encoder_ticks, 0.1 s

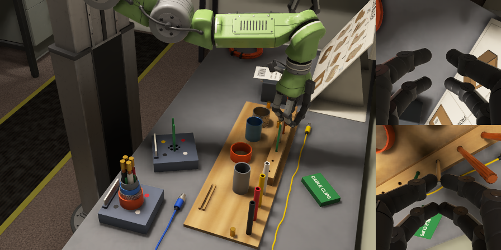R joints -26 18 33 43 38 -115 -9, 546 26 929, 0 0 -100, 29 96 0, 2, tips 18 -8 147, 18 10 146, -18 7 146, -18 -6 146. L joints 54 37 -27 100 124 143 -75, 354 575 957, 0 -1 -100, 82 58 0, 15, tips 18 16 147, 18 -15 147, -18 -15 147, -18 15 147. Torso joints 846. Base. Camera 841 -904 1626, -44 66 -61, 83 55 0
1757,2254,2427,2535,2483,737,1940,2,18,-8,147,18,10,146,-18,7,146,-18,-6,146,2666,2472,1736,3190,3462,3674,1193,15,18,16,147,18,-15,147,-18,-15,147,-18,15,147,846,0,0,2048

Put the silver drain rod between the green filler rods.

1757,2250,2436,2536,2489,727,1946,0,18,-4,145,18,5,145,-18,4,145,-18,-4,145,2666,2472,1736,3190,3463,3674,1193,15,18,16,146,18,-16,147,-18,-16,147,-18,16,147,846,0,0,2048
